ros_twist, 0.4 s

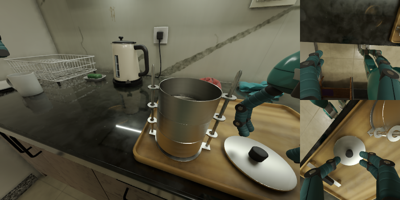R 374 -141 919, 1 -1 -100, 66 75 0, 45, tips 0 -32 145, 12 31 146, -12 31 147. L 275 343 1065, 0 0 -100, 0 -100 0, 126, tips 0 75 145, 12 -74 147, -12 -74 147. Base. Head 18 30. Camera 194 28 1069, 82 26 -50, 30 -95 0

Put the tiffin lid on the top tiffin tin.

right_twist: {linear: {x: 0.002, y: -0.001, z: -0.073}, angular: {x: 0.00, y: 0.00, z: 0.00}}
right_gripper: {position: 0.046}
right_thumb: {thumb_x: 0.000, thumb_y: 0.000, thumb_z: 0.000}
right_index: {index_x: 0.000, index_y: 0.000, index_z: 0.000}
right_middle: {middle_x: 0.000, middle_y: 0.000, middle_z: 0.000}
left_twist: {linear: {x: 0.000, y: 0.000, z: 0.000}, angular: {x: 0.00, y: 0.00, z: 0.00}}
left_gripper: {position: 0.126}
left_thumb: {thumb_x: 0.000, thumb_y: 0.000, thumb_z: 0.000}
left_index: {index_x: 0.000, index_y: 0.000, index_z: 0.000}
left_middle: {middle_x: 0.000, middle_y: 0.000, middle_z: 0.000}
cmd_vel: {linear: {x: 0.000, y: 0.000}, angular: {z: 0.000}}
head: {pan: 0.00, tilt: 0.00}
